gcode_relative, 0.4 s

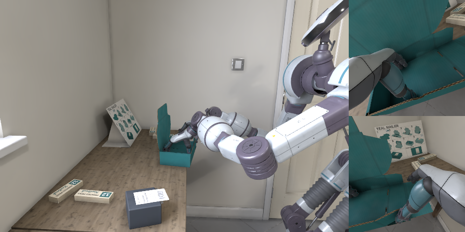R 662 -447 826, 38 49 -79, 79 -61 0, 119, tips 22 -14 152, 30 128 154, 6 130 155. L 726 -217 803, 1 -9 -100, -99 17 -2, 97, tips 22 0 154, 30 -117 155, 6 -118 154. Base. Camera 794 1027 1333, -3 -97 -24, -100 3 1

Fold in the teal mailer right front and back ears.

T1 G91 G1 X31.7 Y3.2 Z-0.5 A0.0 B0.3 C6.1 S119.0
T2 G91 G1 X0.0 Y0.0 Z0.0 A0.0 B0.0 C0.0 S98.5
T2 M100 (thumb) 0.4 1.4 0.1
